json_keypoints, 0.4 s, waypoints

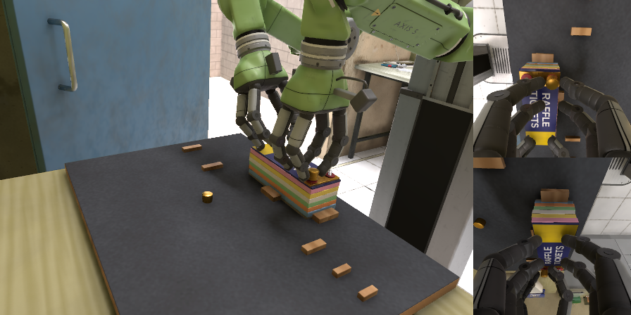R 474 10 999, -3 51 -86, -100 -5 0, 25, tips 18 -21 147, 18 20 147, -18 20 147, -18 -20 147. L 489 108 997, 0 0 -100, 100 1 0, 18, tips 19 17 147, 18 -17 147, -18 -17 147, -18 17 147. Base. Camera 838 465 1235, -48 -76 -43, -86 51 6
{"right": {"points": [477.0, -51.4, 1102.0, 496.3, 11.0, 998.9, 451.6, 8.6, 998.8], "thumb": [18.4, -20.5, 146.9], "index": [18.4, 20.2, 146.6], "middle": [-18.4, 19.5, 146.5], "ring": [-18.4, -19.6, 146.5]}, "left": {"points": [489.2, 108.2, 1116.9, 508.4, 108.0, 996.9, 470.0, 107.6, 996.9], "thumb": [18.9, 17.2, 147.0], "index": [18.4, -17.1, 146.8], "middle": [-18.4, -17.1, 146.6], "ring": [-18.4, 16.8, 146.7]}, "base": [0.0, 0.0, 0.000]}

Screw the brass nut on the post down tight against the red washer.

{"right": {"points": [476.3, -51.0, 1095.3, 497.9, 11.5, 992.0, 447.4, 8.8, 992.2], "thumb": [18.4, -21.3, 147.5], "index": [18.4, 25.2, 148.5], "middle": [-18.4, 19.8, 147.0], "ring": [-18.4, -19.8, 147.0]}, "left": {"points": [503.1, 116.0, 1116.9, 514.9, 131.5, 996.9, 491.6, 100.0, 997.0], "thumb": [18.9, 17.2, 147.1], "index": [18.4, -16.8, 146.7], "middle": [-18.4, -16.1, 146.0], "ring": [-18.4, 16.6, 146.6]}, "base": [-0.2, -0.1, 0.000]}
